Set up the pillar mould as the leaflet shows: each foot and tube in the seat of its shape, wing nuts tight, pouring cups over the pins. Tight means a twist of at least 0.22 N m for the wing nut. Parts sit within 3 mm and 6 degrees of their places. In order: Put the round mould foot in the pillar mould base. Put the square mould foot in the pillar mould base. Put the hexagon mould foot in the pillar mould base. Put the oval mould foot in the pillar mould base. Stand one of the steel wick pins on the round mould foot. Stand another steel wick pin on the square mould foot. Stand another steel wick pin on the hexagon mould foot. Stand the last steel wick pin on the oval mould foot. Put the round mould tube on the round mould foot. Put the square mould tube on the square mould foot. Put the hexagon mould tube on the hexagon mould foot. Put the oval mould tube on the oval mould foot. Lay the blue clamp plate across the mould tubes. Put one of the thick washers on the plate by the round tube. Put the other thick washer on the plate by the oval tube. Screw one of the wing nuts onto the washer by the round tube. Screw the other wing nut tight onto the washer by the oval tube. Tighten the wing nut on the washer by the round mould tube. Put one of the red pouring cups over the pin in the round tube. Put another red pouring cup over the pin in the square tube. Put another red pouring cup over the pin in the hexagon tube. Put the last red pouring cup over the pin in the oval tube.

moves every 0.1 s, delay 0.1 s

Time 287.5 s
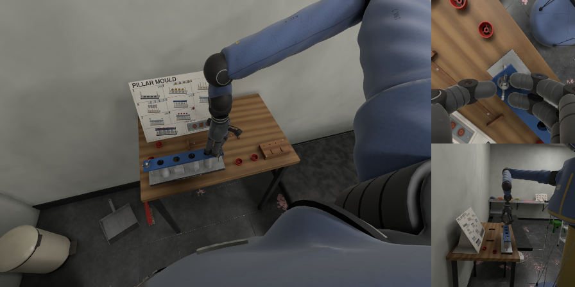C554 R505662364501600500450500413019t500479658i515520660m485519660e600533386 E478553

R499477498500479500500e506484495
R499484498500469500500e504487495
R499490498500464499500e504493497
R499493498500462499500e503496499
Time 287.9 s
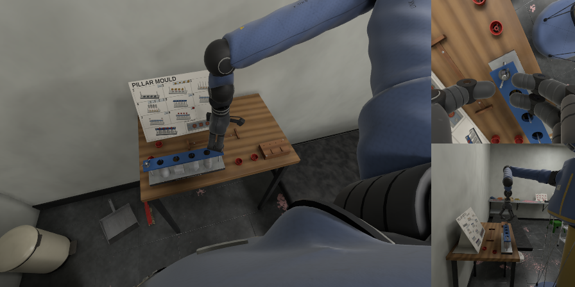C554 R505653365500600500484500401020t500478658i515520660m485520660e601526385 E478553

R499495498500461500500e503497498
R499497498500462500500e504498498
R500498498500462500500
R499497498500462500500
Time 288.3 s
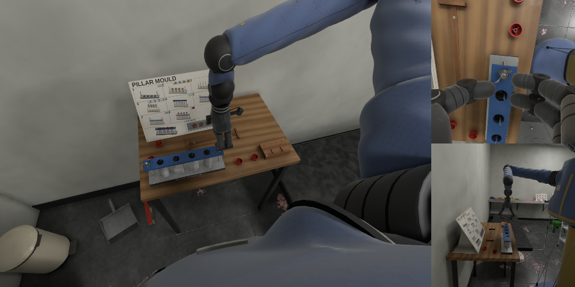C554 R505652364500600500541500409020t500478658i515520660m485520660e602525384 E478553

R499499498500462500500e502499499
R499499498501462500500
R499499498501461500500
R500500498500462499500e502499499
